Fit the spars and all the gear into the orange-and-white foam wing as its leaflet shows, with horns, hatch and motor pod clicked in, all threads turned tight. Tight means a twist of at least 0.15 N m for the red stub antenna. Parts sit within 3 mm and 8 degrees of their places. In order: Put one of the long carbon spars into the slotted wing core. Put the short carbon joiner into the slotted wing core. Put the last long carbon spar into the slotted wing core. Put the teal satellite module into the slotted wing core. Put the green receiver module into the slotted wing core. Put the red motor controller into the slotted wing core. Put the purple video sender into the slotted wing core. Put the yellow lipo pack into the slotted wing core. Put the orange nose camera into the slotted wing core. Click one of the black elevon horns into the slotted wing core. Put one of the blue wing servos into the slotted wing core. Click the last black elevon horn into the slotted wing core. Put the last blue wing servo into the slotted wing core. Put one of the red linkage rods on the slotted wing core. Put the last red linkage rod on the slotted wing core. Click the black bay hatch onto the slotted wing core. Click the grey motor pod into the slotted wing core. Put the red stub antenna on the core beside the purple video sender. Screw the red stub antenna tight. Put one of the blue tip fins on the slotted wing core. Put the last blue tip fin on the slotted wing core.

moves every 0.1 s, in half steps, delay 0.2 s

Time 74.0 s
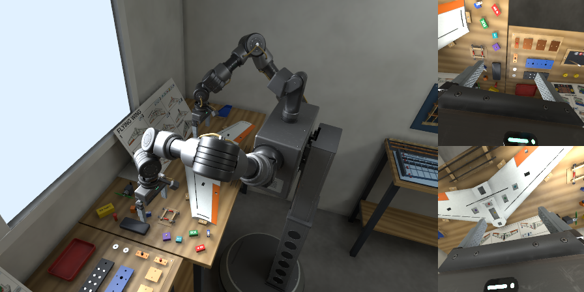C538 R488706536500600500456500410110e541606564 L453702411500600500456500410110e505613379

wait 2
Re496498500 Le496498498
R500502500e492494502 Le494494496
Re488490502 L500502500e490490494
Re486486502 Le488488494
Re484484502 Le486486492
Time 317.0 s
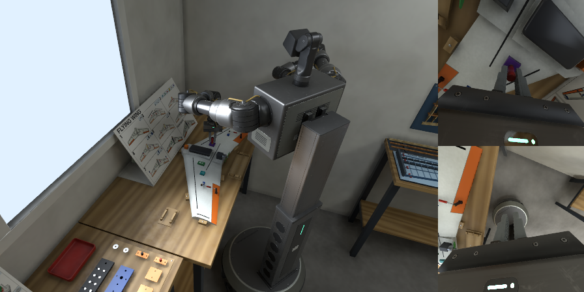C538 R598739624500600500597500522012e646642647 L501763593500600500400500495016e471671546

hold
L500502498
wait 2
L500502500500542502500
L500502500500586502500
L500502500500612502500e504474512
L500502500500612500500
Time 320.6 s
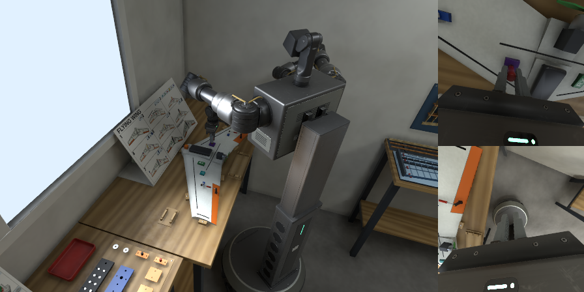C538 R598739624500600500597500522012e646642647 L501764593500600500471500404016e476652555

hold
hold
hold
L500500498500478500500
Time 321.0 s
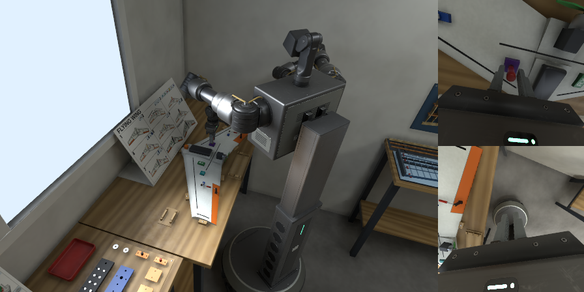C538 R598739624500600500597500522012e646642647 L501764593500600500470500405027e476652555

L500500498500442500500
L500500498500412500500
L500500500500398500500
L498500500500396500500
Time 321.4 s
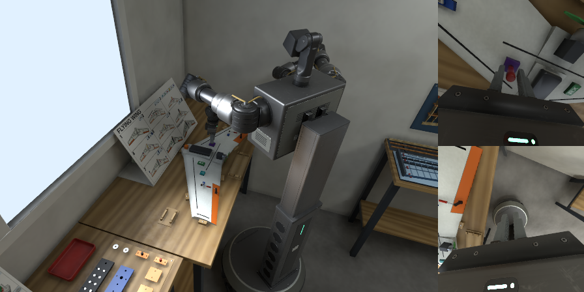C538 R598739624500600500597500522012e646642647 L502764592500600500494500400027e475654554

L500500500500398500500
L500500500500398500500
L500500500500400500500
L500502500500398500500
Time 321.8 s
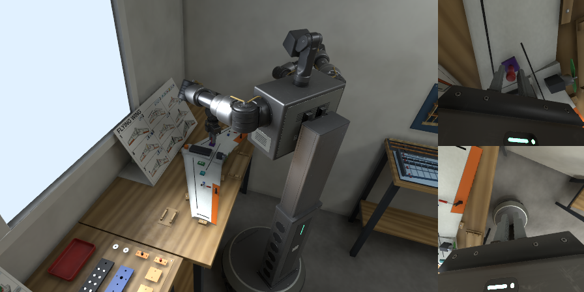C538 R598739624500600500597500522012e646642647 L501764593500600500553500415027e473659551

L500500500500398500500
L500500498500396500500
L500500500500398500500
L500500500500420500500
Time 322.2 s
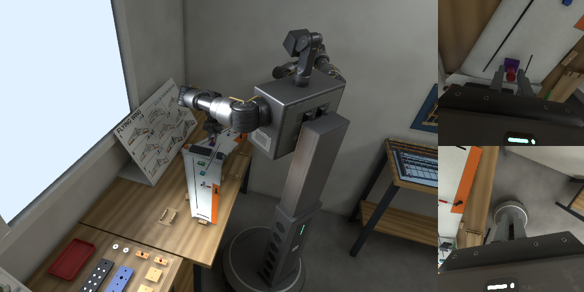C538 R598739624500600500597500522012e646642647 L501764593500600500598500478027e472665549

L500500500500458500500
hold
hold
L500500500500500500473
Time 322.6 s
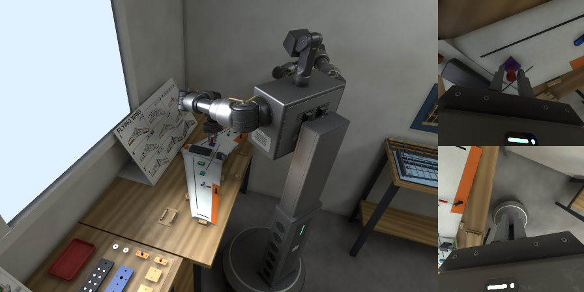C538 R598739624500600500597500522012e646642647 L501764593500600500597500523027e471669547

hold
hold
hold
hold
hold
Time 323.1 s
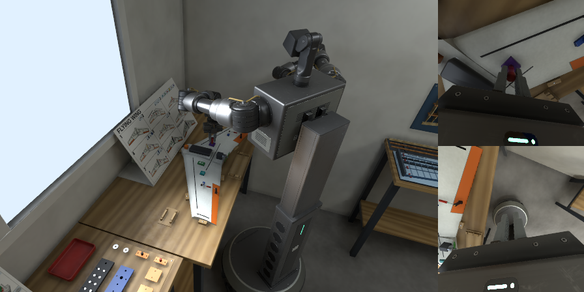C538 R598739624500600500597500522012e646642647 L501764593500600500597500523016e471669547

hold
L500502500
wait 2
L500502500500538500500
L500502500500578500500
L500502498500602500500e504470512
L500502498500602500500
L500502500500602500500
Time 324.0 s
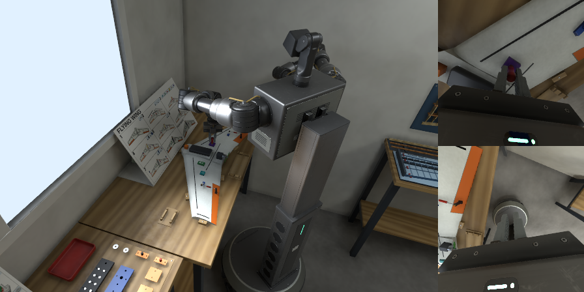C538 R598739624500600500597500522012e646642647 L501764593500600500600500508017e471667548

L500502500500602500500
L500500500500604500500
L500500500500604500500
L500500500500602500500
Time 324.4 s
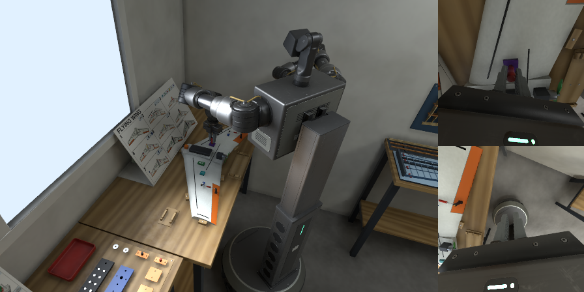C538 R598739624500600500597500522012e646642647 L501764593500600500576500435017e473661551

L500500498500602500500
L500500500502604500500
L500500500500596500500
L500500500500564500500
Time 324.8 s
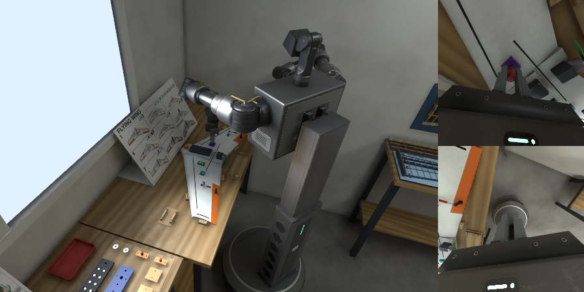C538 R598739624500600500597500522012e646642647 L501764593500600500517500401017e474656553

hold
L500500500500508500500
hold
hold
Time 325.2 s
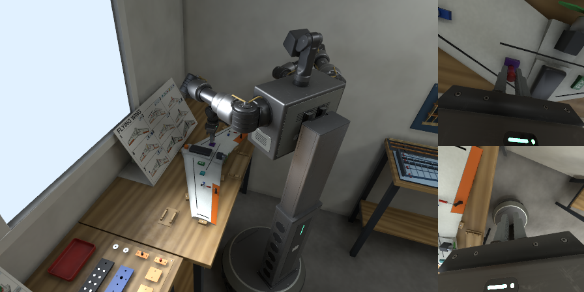C538 R598739624500600500597500522012e646642647 L501764593500600500472500404016e476653554

L500500500500500500510
hold
hold
hold
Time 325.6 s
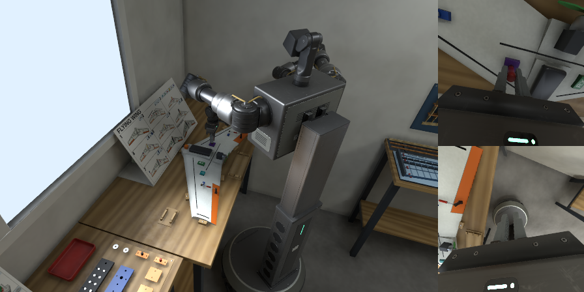C538 R598739624500600500597500522012e646642647 L501764593500600500472500404018e476653554

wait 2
R526486505500508500500 L500470498
R556474511500516500500 L500442498
R588476516500522500500 L500430500
R606486518500526500500 L504440498
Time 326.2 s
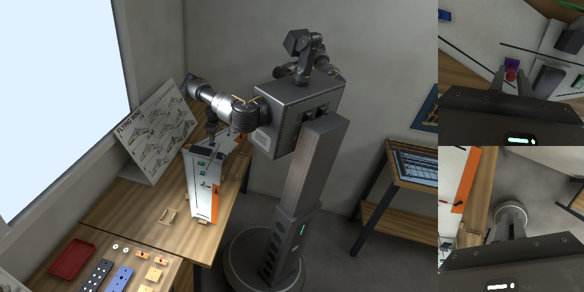C538 R599738624500600500598500521012e648642646 L501763592500600500472500404026e476652554

R614496523500528500500 L502464500
R611502525500528500500e629504455 L500486500
R606510522500526500500
R594518518500524500500
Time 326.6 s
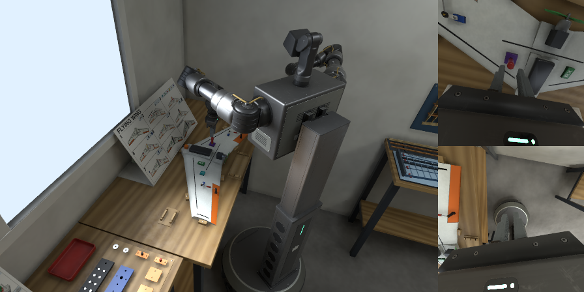C538 R618735628500600500600500504012e671641641 L502751592500600500472500404026e473643553

R572530514500520498500
R548534509500516498500
R522526504
R508510502
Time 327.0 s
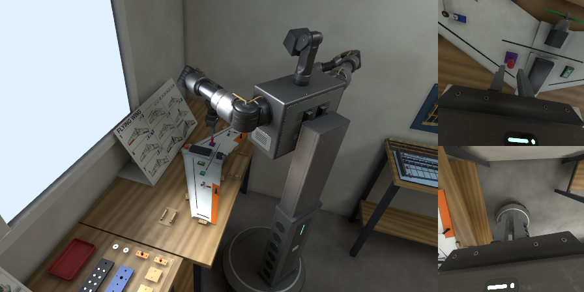C538 R637738631500600500599500487012e692643631 L501751592500600500472500404026e473643553

hold
hold
hold
hold
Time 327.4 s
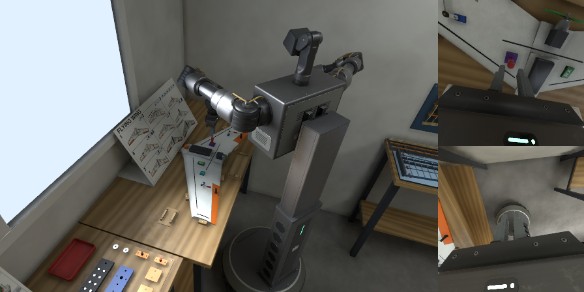C538 R640741632500600500599500484012e694645630 L501751593500600500472500404026e474643553

B500500501
R498500500 B500500511
L500500500 B500500525
L498500498 B500500535
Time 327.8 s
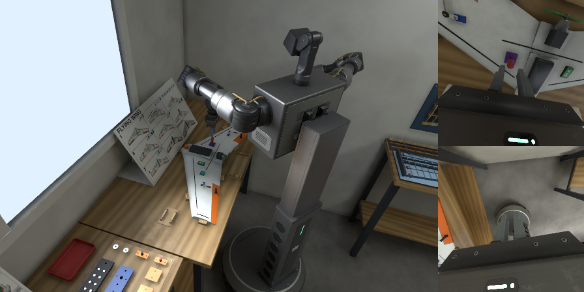C538 R640741632500600500599500484012e694645630 L501751592500600500472500404026e473643553

R494498498 B500500529
L496500498 B500500515
R504500500 B500500508
B499500512
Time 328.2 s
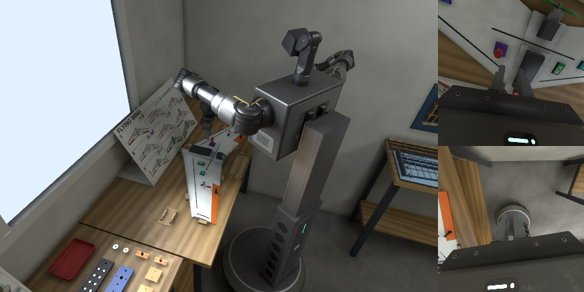C538 R629741635500600500600500492012e682645638 L494751584500600500480500402026e470643543

L506498502 B498500521
R496500498 B497500530
L494502496 B497500540
B496500548
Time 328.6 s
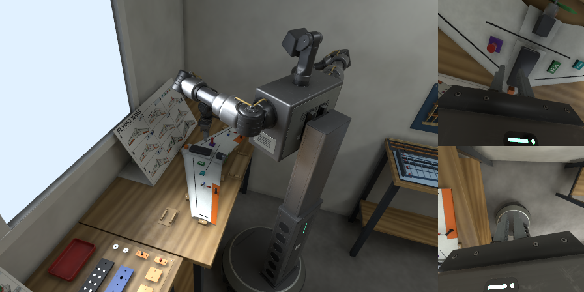C538 R626742636500600500600500495012e678645640 L492751581500600500482500402026e468643538

L496500496 B495500554
R500500500 B495500561
B495500567
B494500572
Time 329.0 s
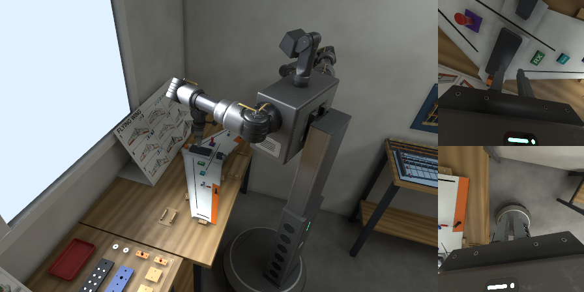C538 R606741637500600500600500509012e658645649 L482751564500600500497500400026e466643519

B493500576
R498498498 B493500580
L500500496 B493500582
B493499583
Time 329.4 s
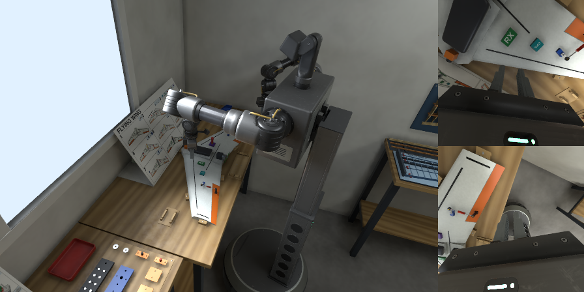C538 R579742635500600500595500530012e627645657 L473751537500600500518500402026e466643489

B493499584
B493499583
B493499582
B493500579
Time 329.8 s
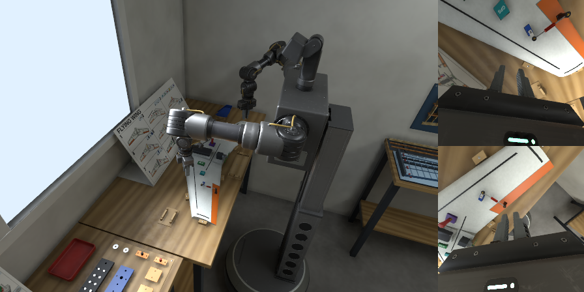C538 R549741624500600500585500552012e590645658 L470751503500600500542500409026e475643455

B494500575
B494500571
B494500567
L500500502 B495500560
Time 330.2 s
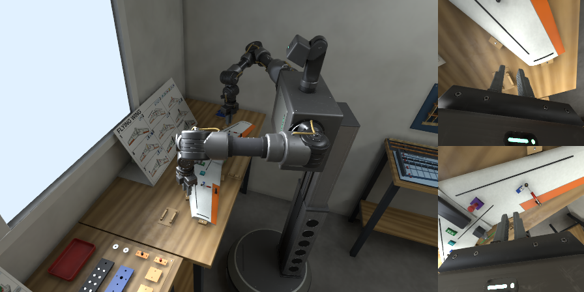C538 R526741610501600500572500569012e555645651 L474751475500600500560500420026e491643427

B496500553
B496500545
R502500502 B496500538
L500498502 B497500530
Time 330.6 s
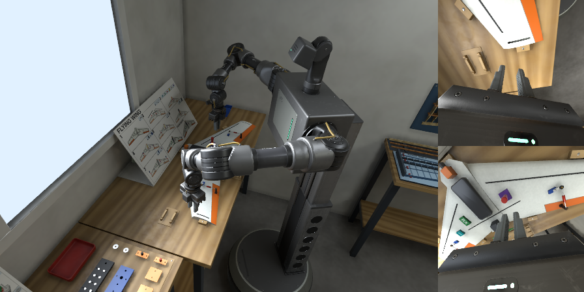C538 R508741593500600500558500582012e530645639 L483751451500600500574500433026e508643407

B498500521
R500500502 B499500512
R500500504 L498500504
hold
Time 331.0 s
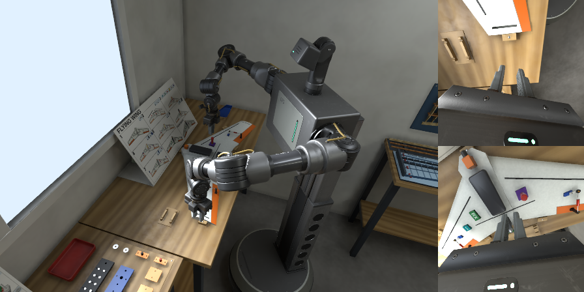C538 R499741582500600500548500588012e519645632 L490751438500600500581500441026e518643399

hold
L502500500
hold
hold
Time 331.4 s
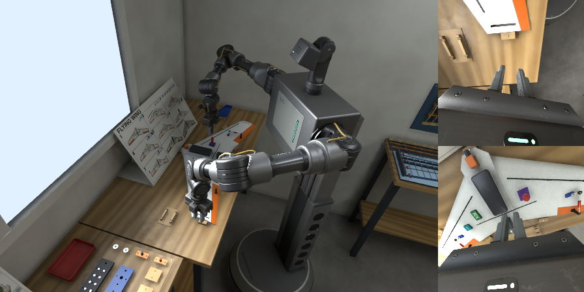C538 R498741581500600500548500588012e518645631 L491751438500600500581500442026e519643398

hold
hold
R505484528500498500512
R511470558500496500500
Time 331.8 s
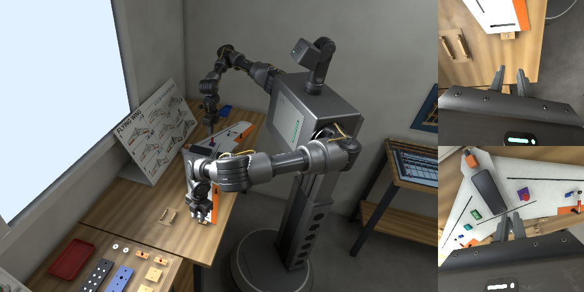C538 R499741581500600500548500588012e518645631 L491751437500600500581500442026e519643398

R518470590500496500500
R522482609500494500500
R523492617500494500500
R521496617500494500500
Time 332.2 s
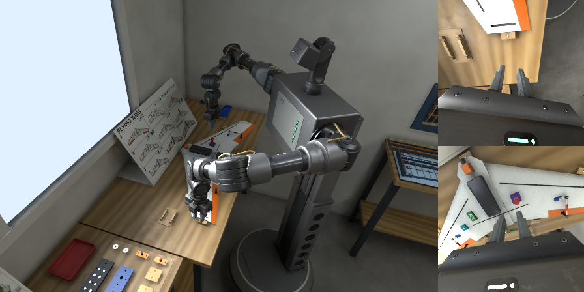C538 R500737591500600500546500589024e529645639 L491751437500600500581500442026e519643399

R521498615500494500500
R521498617502494500500e585502524
R521500617502494500500e572484518
R521500617502494500500e558476511
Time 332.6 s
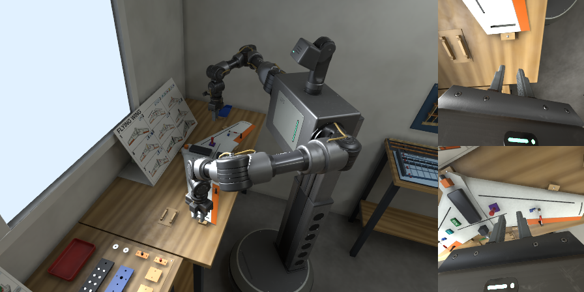C538 R505736611500600499543500590024e552648647 L491751438500600500581500442026e519643398

R521500619502494500500e550472509
R519500618502494502500e538474503
R519502618500494502500e530480503
R519504614500494500500e516490502
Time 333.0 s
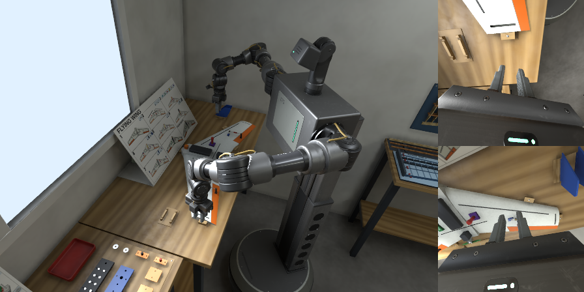C538 R510736638501600500538500592024e564644649 L491751438500600500581500442026e519643398

R521510615502494500500e504496500
R519518612502494500500e490498500
R518534604502494500500e474506497
R516548590502494500500e464514497
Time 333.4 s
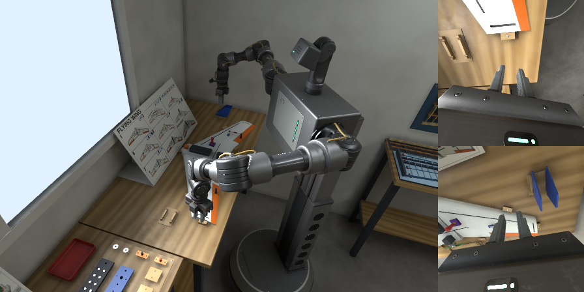C538 R514737661500600499535500594024e568642649 L491751438500600500581500442026e519643398

R511556560
R505554534
R502536510500498500500
hold
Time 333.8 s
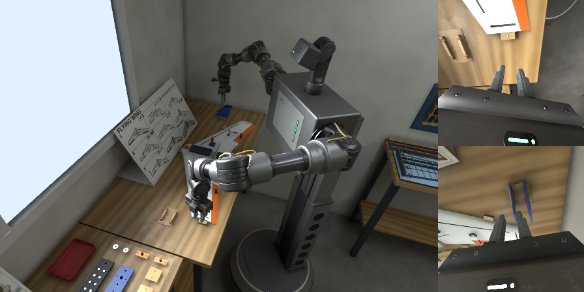C538 R518745679500600500531500595024e562644649 L491751438500600500581500442026e519643398

hold
hold
hold
R500518498
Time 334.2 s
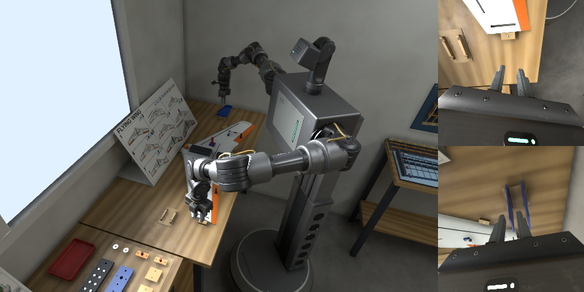C538 R518750680500600499530500595024e558645648 L491751438500600500581500442026e519643398

R498538494
R498554494
R498558496
R500556500502498502500
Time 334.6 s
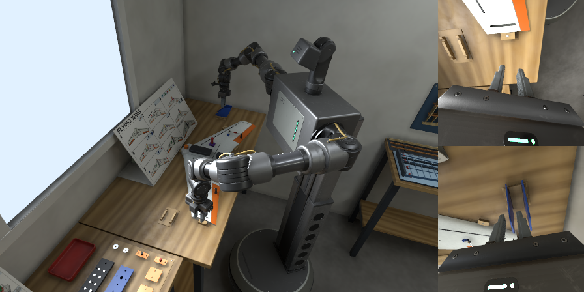C538 R518753680500600500530500595024e557646648 L491751438500600500581500442026e519643398

R500548500
R502536500
R502528498500500500500
R502516498
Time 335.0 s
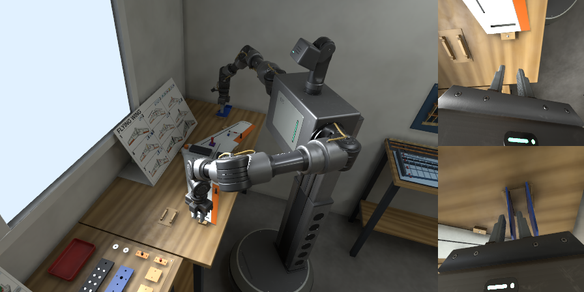C538 R518764680500600500530500595024e550649646 L491751438500600500581500442026e519643398

hold
hold
R500498500500500500476
hold
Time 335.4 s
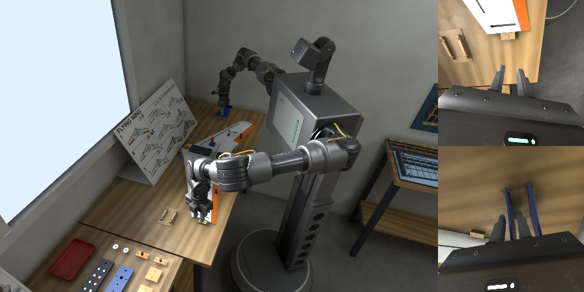C538 R518768679500600500530500595024e546651645 L491751438500600500581500442026e519643398

hold
R500500500
hold
hold
hold
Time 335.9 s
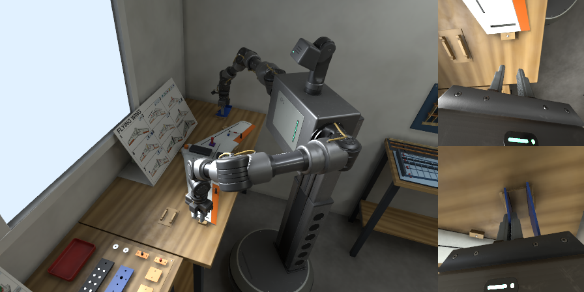C538 R518768680500600500530500595004e546651645 L491751438500600500581500442026e519643399

hold
R500468496
R506440494e550464517
R538434481498500502500e578448522
R577450470
R599470458
